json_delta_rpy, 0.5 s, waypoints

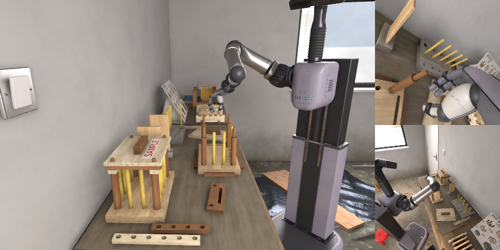R 471 -228 224, -3 -5 -100, 23 -97 4, 20, tips 12 23 105, 20 56 105, 5 56 106, -8 34 55. Base. Camera 1243 582 483, -57 -77 -28, -80 60 -2

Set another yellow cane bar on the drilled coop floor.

{"arm": {"position": {"x": -42.4, "y": -207.3, "z": 2.2}, "rotation": {"roll": 1.4, "pitch": -0.8, "yaw": -12.3}, "thumb": {"thumb_x": 0.1, "thumb_y": 0.0, "thumb_z": 0.0}, "index": {"index_x": 0.0, "index_y": 0.1, "index_z": 0.0}, "middle": {"middle_x": 0.0, "middle_y": 0.1, "middle_z": 0.0}, "ring": {"ring_x": 0.0, "ring_y": 0.0, "ring_z": 0.1}}, "base": {"forward": 0.1, "left": -0.2, "turn_left": 0.0}}
